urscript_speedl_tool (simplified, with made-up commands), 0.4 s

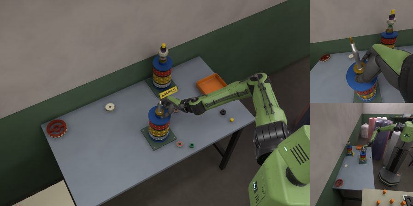R 53 1355 919, -65 74 -20, -29 0 96, 31, tips 15 15 124, 15 79 125, 6 44 74, -10 40 66. Base. Camera 1590, 1 81 58, 100 -2 0

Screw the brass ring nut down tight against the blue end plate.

speedl(in_tool([0.000, 0.000, 0.000, 0.00, 0.00, 0.00]), a=5)
rq_move(189)
set_thumb([0.000, 0.012, 0.000])
set_index([-0.002, -0.011, -0.001])
set_middle([0.000, 0.000, 0.000])
set_ring([0.000, 0.000, 0.000])
set_base([0.000, 0.000, 0.000])
